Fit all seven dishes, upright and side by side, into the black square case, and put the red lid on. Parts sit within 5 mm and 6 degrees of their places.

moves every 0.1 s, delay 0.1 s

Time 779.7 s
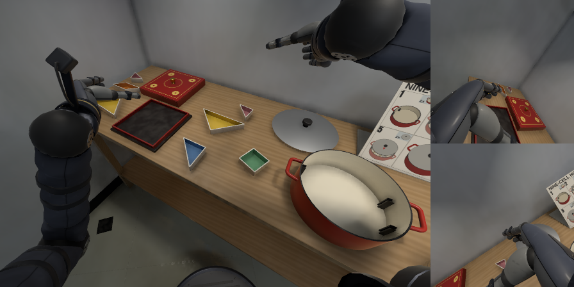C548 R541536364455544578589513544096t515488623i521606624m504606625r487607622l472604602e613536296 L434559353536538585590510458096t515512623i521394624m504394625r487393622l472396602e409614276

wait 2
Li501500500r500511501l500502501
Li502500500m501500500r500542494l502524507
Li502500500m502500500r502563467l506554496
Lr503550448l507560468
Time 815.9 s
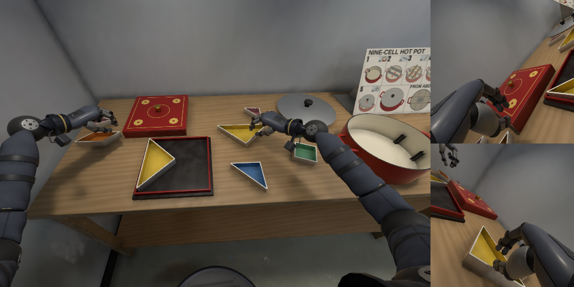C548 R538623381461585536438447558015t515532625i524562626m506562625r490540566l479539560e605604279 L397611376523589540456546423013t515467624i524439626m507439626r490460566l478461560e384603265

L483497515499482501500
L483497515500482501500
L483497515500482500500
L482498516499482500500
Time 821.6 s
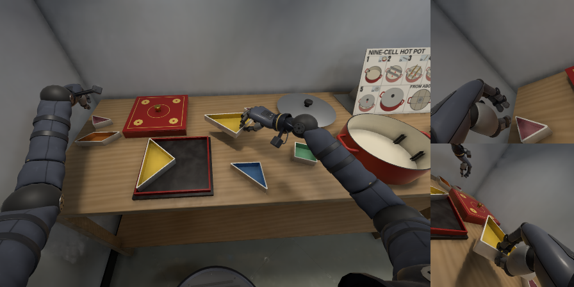C548 R521614376462585536438448559000t515539624i524553626m506555625r490543556l478542551e600605284 L364606404481591536542541419013t515467624i524439626m507439626r490460566l478461560e399592291

R454493485499501501500
R453496485499501501500
R453499486500501500500
R453502486500501500500
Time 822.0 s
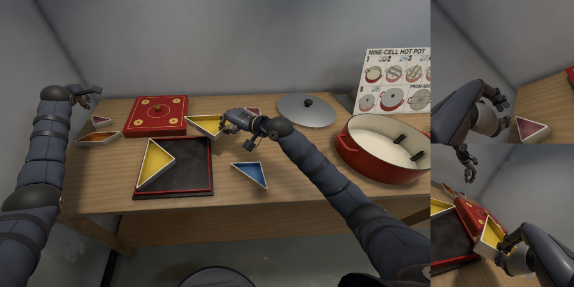C548 R503612371462586535439449561000t515539624i524553626m506554625r490543556l478542551e591610287 L364606404481591536542541419013t515467624i524439626m507439626r490460566l478461560e399592291

R453504485499501500500
R456507486
R459509487500501501500
R466510489
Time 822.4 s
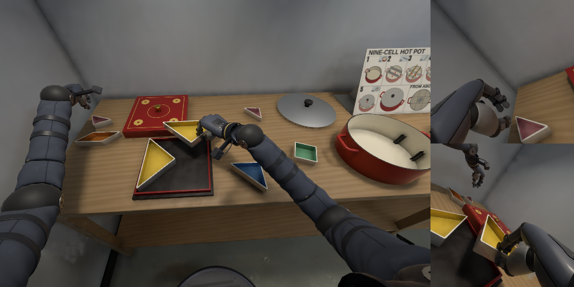C548 R483615365463586534440450562000t515539624i524553626m506555625r490543556l478542551e574617289 L364606404481591536542541419013t515467624i524439626m507439626r490460566l478461560e399592291

R473509491
R480507493500500500500
R486506495
R493503497
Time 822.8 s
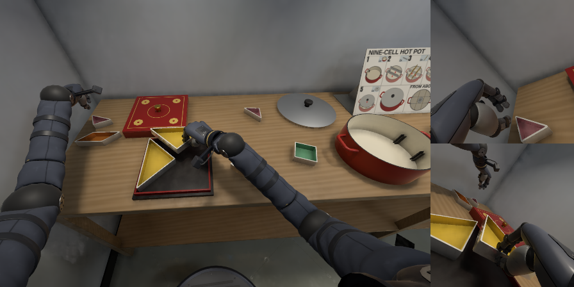C548 R471619362463587534440450563000t515539624i524553626m506555625r490543556l478542551e563621287 L364606404481591536542541419013t515467624i524439626m507439626r490460566l478461560e399592291

hold
hold
hold
hold
R500501500500501500500
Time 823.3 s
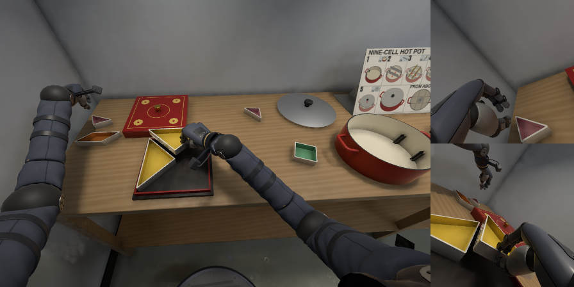C548 R470620361463587534440450563000t515539624i524553626m506555625r490543556l478542551e562622286 L364606404481591536542541419013t515467624i524439626m507439626r490460566l478461560e399592291

R500503500t505523490m499489494
R500506499
R500508499
R501508497
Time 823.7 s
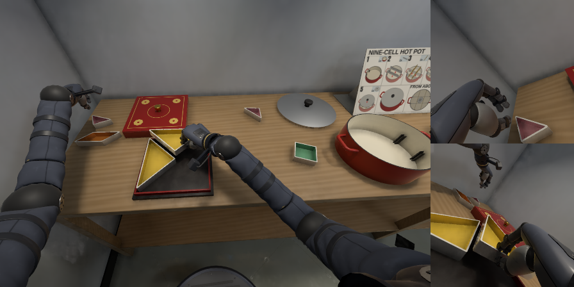C548 R470621361464587534441450564000t515539624i524553626m506554625r490543556l478542551e561622285 L364606404481591536542541419013t515467624i524439626m507439626r490460566l478461560e399592291

R501506495
R501507496
R501509498
R500510499500500500500
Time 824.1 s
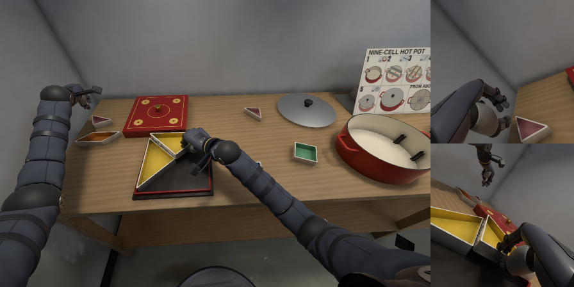C548 R470625360464587534441450564000t515539624i524553626m506555625r490543556l478542551e562624283 L364606404481591536542541419013t515467624i524439626m507439626r490460566l478461560e399592291

R499508500
R498506501
R497504501
hold
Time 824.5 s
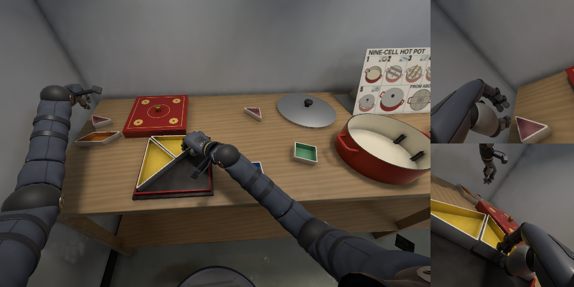C548 R470630360464587534441451564000t515539624i524553626m506554625r490543556l478542551e562624282 L364606404481591536542541419013t515467624i524439626m507439626r490460566l478461560e399592291

hold
R501499500
hold
R500500500500500500500t504517494i497491497m499491496
Rt501506498i499497499m500497499
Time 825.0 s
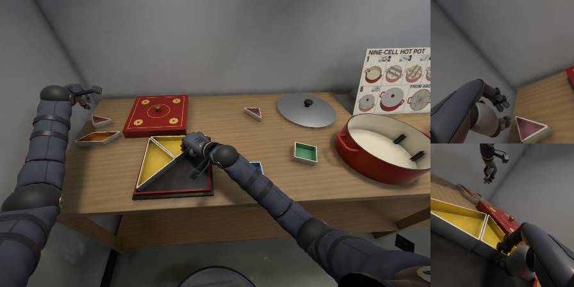C548 R469630360464587534441451564000t515539624i524553626m506555625r490543556l478542551e561624282 L364606404481591536542541419013t515467624i524439626m507439626r490460566l478461560e399592291

Rt500499500i500501500m500501500
Rt500498500i500502500m500502500
Rt500498500i500503500m500503500
Rt501497500i500504500m500504500
Rt501495500i500506500m500505500r500500503l500498504
